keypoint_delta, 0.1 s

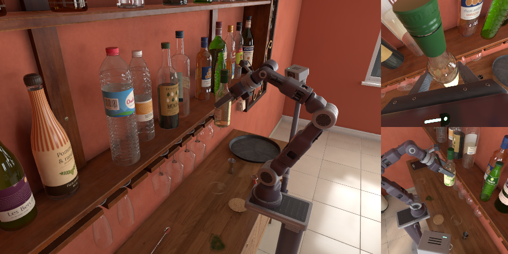R 138 414 1046, -56 69 45, 63 0 78, 69. Camera 964, 0 45 89, 100 0 0

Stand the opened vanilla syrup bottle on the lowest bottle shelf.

R513455531500497497478496488
